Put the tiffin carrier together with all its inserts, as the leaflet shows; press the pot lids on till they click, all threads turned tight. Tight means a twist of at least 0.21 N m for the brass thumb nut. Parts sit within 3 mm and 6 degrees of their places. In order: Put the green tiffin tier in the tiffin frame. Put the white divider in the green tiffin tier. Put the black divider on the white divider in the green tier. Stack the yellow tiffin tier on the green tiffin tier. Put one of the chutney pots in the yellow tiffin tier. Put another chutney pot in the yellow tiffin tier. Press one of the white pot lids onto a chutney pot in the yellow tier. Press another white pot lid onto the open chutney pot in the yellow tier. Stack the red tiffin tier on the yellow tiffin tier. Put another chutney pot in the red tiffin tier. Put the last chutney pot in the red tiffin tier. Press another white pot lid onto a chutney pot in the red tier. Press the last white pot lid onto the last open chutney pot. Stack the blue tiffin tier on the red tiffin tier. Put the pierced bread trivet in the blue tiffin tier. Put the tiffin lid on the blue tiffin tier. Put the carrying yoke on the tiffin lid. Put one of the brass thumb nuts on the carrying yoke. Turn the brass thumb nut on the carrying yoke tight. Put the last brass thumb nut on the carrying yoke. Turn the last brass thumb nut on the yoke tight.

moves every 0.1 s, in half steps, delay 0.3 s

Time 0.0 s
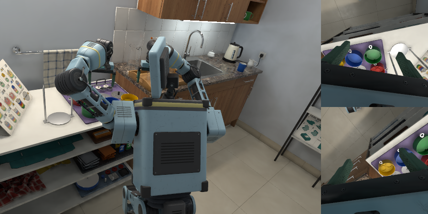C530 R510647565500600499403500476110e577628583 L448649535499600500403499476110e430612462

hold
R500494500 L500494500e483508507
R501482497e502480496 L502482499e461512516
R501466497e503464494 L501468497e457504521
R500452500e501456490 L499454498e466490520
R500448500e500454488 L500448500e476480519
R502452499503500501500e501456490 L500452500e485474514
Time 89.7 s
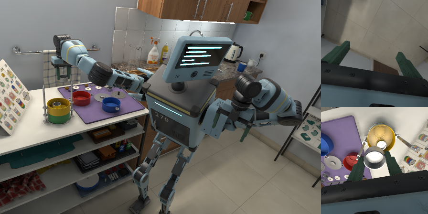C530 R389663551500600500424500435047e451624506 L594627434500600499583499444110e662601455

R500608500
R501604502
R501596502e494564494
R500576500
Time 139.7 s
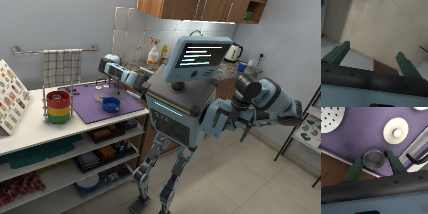C530 R446726694499600500401499510058e439654619 L594627434500600499583499444110e662601455

R500500500500500500490
R500500500500500500490
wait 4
R498470497
R496440489
R488424468502496499500
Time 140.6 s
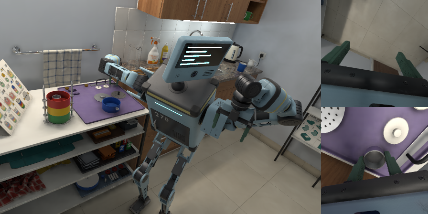C530 R446726694499600500401499510046e439654619 L594627434500600499583499444110e662601455

R479424445500492500500
R472434426499488498500
R470448413499486498500
R467454408499486498500e464458408
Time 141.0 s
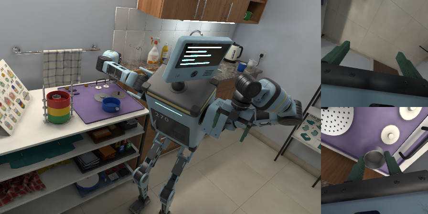C530 R443711687499600501400499507046e433647611 L594627434501600499583499444110e662601455

R467456408499486498500e471464408
R466456406497486499500e479462410
R465456405497486499500
R466456406499486498500
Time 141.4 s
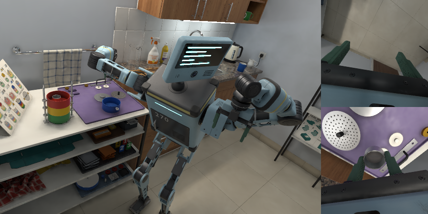C530 R436702670500600501400500498046e427639597 L594627434501600499583499444110e661601455

R465454409500484500500
R464454408500484500500
R467456408499486498500
R467458408497486499500e515474412
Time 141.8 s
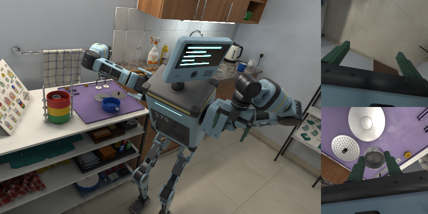C530 R428692650500600501401500487046e423631576 L594627434501600499583499444110e661601455

R467456408498486501500
R467454408500486500500
R465454409499486498500
R465456409499486498500
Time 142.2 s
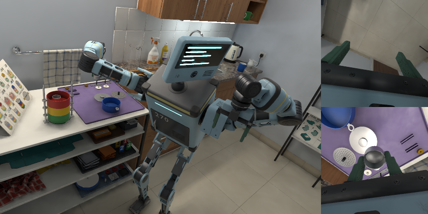C530 R420681628499600500403499475046e425625551 L594627434501600499583499444110e661601455

R465456409498486501500
R465456409498486501500e535486437
R467454408500486500500e539486437
R466456406500486500500
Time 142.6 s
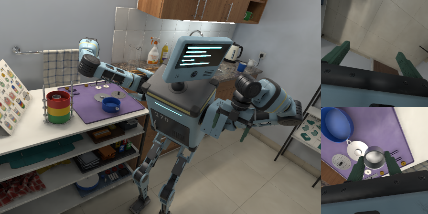C530 R413672610500600500406500466046e429624537 L594627434501600499583499444110e661601455

R465458409500486500500
R464464408499484498500e536490458
R465470405497486499500e545472462
R464478403498486501500e544476465
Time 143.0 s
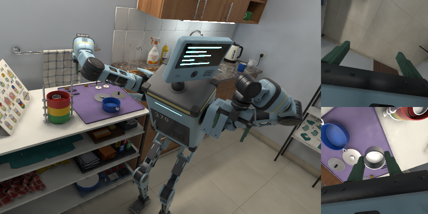C530 R405663590500600501410500456046e437621523 L594627434501600499583499444110e661601455

R463486401498486501500e533496466
R462500400500486500500e526514466
R464514403500486500500e521520469
R470544418498488501500e515532470
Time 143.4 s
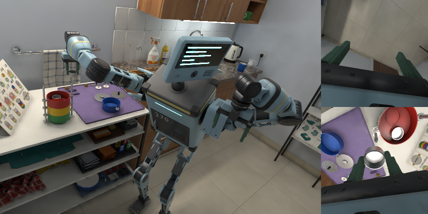C530 R397657569500600500416500446046e446618514 L594627434501600499583499444110e661601455

R475572438498490501500e510544471
R486594464e505552474
R495602487e502550480
R499600498
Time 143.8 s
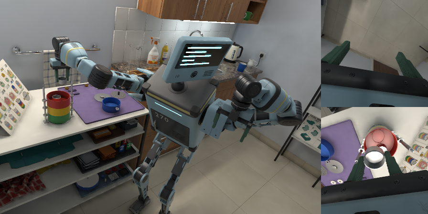C530 R389663550500600500421500438046e450622507 L594627434500600499583499444110e661601455

R500590500
R500572500
R500550500
R501526502
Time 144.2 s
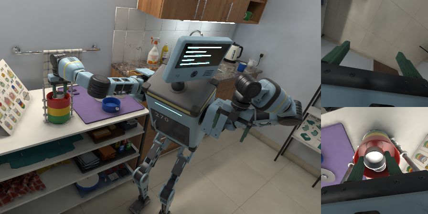C530 R388685547500600500422500437046e450634503 L594627434500600499583499444110e662601455

hold
hold
hold
R500500500
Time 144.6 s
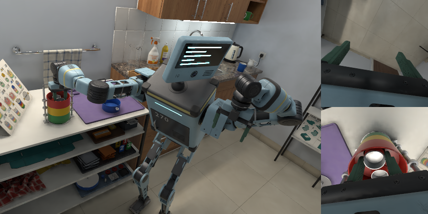C530 R388694547500600500422500438046e450641502 L594627434500600499583499444110e662601455

R500504500
R500508500
R500510500
R500512500
R500512500
R500508500
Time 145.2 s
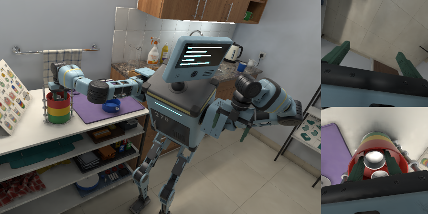C530 R388695547500600500422500437046e450641502 L594627434500600499583499444110e662601455

hold
hold
R500502500500500500510
R500502500500500500508
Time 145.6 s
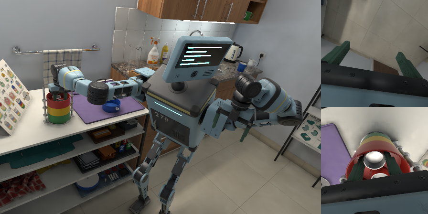C530 R388697547500600500422500437046e450642502 L594627434500600499583499444110e662601455

hold
hold
hold
hold
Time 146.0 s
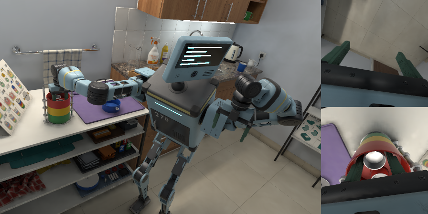C530 R388697547500600500422500437054e450642502 L594627434500600499583499444110e662601455

R500470500
R500436500e502458503
R501410502
R501398502
R501392509
R504402523500500500484
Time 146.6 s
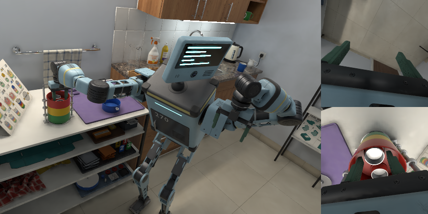C530 R388691547500600500422500437054e450638502 L593627434501600499583499444110e661602455

R513426553e490452527
R519458584e483458534
R521488602
R523508605500498500489
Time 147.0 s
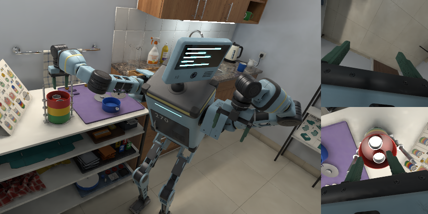C530 R388668549500600500422500437052e450627505 L594627434500600499583499444110e661602455

R523518605
R523526602
R523532602e463494552
R523534602e464494556
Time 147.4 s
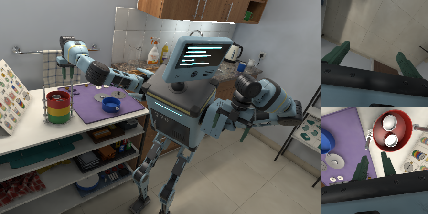C530 R393663570499600499422499437027e445621514 L594627434501600499583499444110e661601455

R523534602e462500562
R522532601e463504566
R523532602e464504572
R523534602e467504578
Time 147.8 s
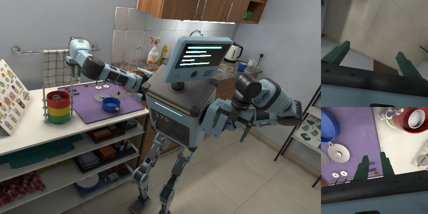C530 R399670592499600499423499437027e437620525 L594627434500600499583499444110e662601455

R523534602e470506583
R522532601e474510585
R522532601e479512587
R522532601e484514591
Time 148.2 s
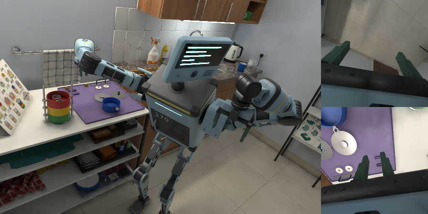C530 R404677614499600499423499437027e429620542 L594627434500600499583499444110e662601455

R522532601e488518593
R523534602e493522595
R522534601e499528596
R522534601e500546595
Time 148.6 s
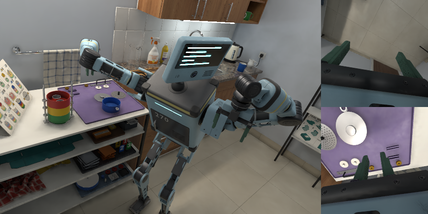C530 R410684636499600499423499437027e425623562 L594627434500600499583499444110e661601455

R522534601e506556592
R521540594
R514560566
R505576532
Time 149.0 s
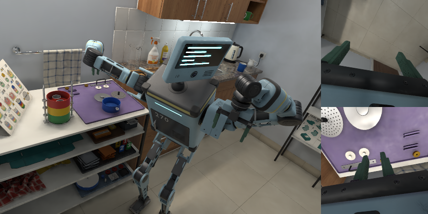C530 R415692659499600499423499437027e424630583 L594627434500600499583499444110e662601455

R501570509
R500550500
R500526500
R500508500
